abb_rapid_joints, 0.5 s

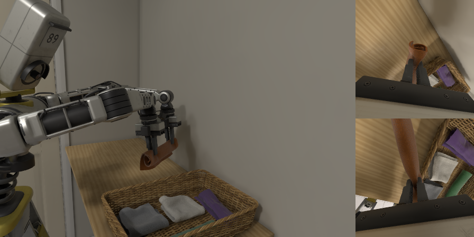R joints 106 -2 -104 67 -77 85 17, 492 48 197, 11 -8 -99, 76 -64 14, 11. L joints 103 25 -106 58 107 -80 -99, 600 176 196, 10 -9 -99, 76 -64 14, 10. Torso joints 446. Base. Camera 310 -850 532, 29 93 -21, 96 -29 4
T_ROB_R: MoveAbsJ [106.4,-2.5,-103.8,67.1,-77.1,85.3,17.4], vmax, fine, tool0;
T_ROB_R: g_MoveTo 10.9;
T_ROB_L: MoveAbsJ [103.2,24.6,-105.8,58.1,106.8,-80.0,-98.9], vmax, fine, tool0;
T_ROB_L: g_MoveTo 10.0;
Set_torso [446.4];
Set_base [0.0,0.0,0.0];

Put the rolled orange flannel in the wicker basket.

T_ROB_R: MoveAbsJ [106.4,-2.5,-103.9,67.1,-77.1,85.4,17.8], vmax, fine, tool0;
T_ROB_R: g_MoveTo 6.4;
T_ROB_L: MoveAbsJ [103.2,24.6,-105.8,58.3,106.7,-79.9,-99.0], vmax, fine, tool0;
T_ROB_L: g_MoveTo 5.5;
Set_base [0.0,0.0,-17.2];
